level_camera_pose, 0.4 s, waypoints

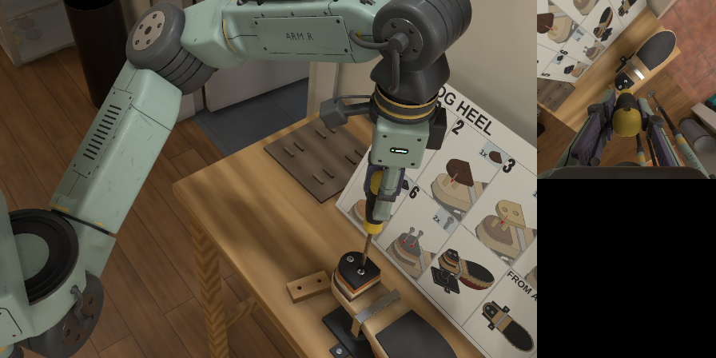R 140 571 474, 0 100 0, -15 0 -99, 31. Base. Camera 1691, 0 75 66, 100 0 0
R535643368500600500485500401031 B500500500

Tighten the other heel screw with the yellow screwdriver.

R533641371500600501561500421022
